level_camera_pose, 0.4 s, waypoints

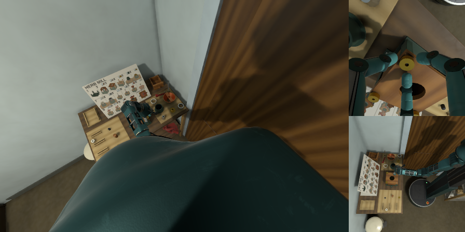R -208 790 389, -2 100 3, -74 1 -68, 35, tips 0 -26 153, 23 13 152, -22 13 153. Base. Camera 1702, 0 89 45, 100 0 0
R448698347498600503426501432035t500500500i500500500m500500500 B500500500

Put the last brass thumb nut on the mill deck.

R448698347499600503498503400035i500501500
